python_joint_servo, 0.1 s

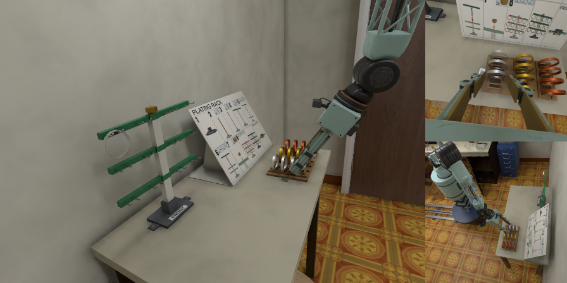R joints 38 57 111 -56 -23 20, 769 -438 50, 53 0 -85, 0 -100 0, 70. Torso joints 157. Camera 622 302 404, 53 -78 -33, -84 -53 -10
arm.servo_j([0.665, 0.986, 1.939, -0.971, -0.410, 0.348])
arm.gripper.move(0.070)
torso.move(0.157)

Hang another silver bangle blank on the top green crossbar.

arm.gripper.move(0.030)
